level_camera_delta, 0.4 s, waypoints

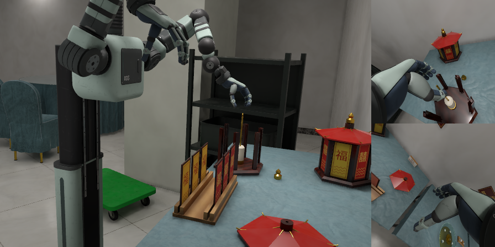R -48 26 762, -1 100 -1, 93 0 -36, 81, tips 13 -10 103, 18 89 104, 3 90 105, -11 90 102. L 233 211 1312, 20 91 -37, -93 5 -37, 49, tips 12 -9 104, 17 -70 105, 3 -71 105, -10 -71 102. Base. Camera 487, 1 22 97, 100 -4 0

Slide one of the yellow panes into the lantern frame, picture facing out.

R493503488501500499500 L494496490501501500501t500500500i500500500m500500500r500500500 B481411498
